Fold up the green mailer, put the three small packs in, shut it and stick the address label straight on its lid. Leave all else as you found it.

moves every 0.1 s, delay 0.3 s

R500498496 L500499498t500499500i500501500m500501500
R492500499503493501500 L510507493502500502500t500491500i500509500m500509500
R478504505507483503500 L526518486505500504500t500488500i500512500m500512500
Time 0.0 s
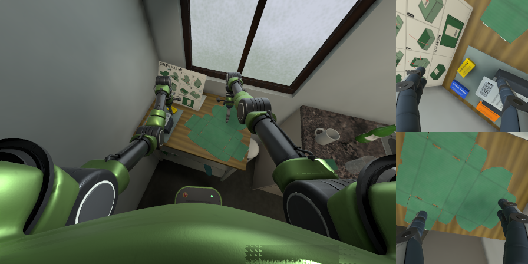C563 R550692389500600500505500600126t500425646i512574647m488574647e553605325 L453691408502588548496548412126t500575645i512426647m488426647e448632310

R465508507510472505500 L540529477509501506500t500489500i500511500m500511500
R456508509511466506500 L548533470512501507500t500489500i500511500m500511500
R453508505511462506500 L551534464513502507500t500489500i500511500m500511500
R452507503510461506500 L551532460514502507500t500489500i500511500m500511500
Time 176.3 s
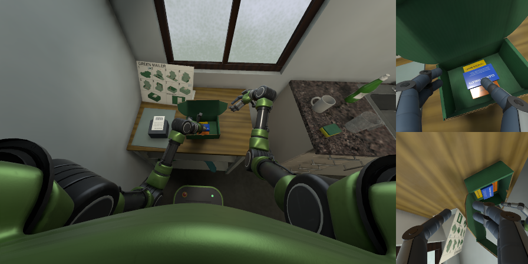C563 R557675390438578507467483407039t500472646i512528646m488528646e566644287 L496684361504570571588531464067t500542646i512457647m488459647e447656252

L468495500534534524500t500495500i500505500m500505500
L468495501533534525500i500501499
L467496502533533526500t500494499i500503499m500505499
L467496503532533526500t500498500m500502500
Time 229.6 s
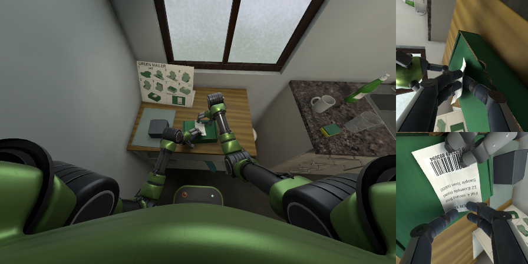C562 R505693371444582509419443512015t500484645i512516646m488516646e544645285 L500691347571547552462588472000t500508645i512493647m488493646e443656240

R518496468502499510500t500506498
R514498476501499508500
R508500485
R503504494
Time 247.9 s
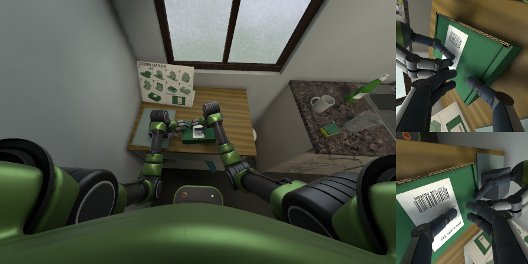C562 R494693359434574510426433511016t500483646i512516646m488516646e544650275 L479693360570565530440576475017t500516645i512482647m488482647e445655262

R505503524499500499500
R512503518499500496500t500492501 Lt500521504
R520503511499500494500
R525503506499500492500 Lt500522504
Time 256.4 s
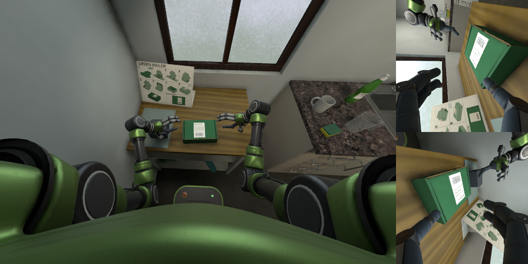C563 R537675357414550513451413507079t500451646i512547647m488547647e560652268 L467675354589528537474596490078t500548646i512453647m488453647e444656253

done
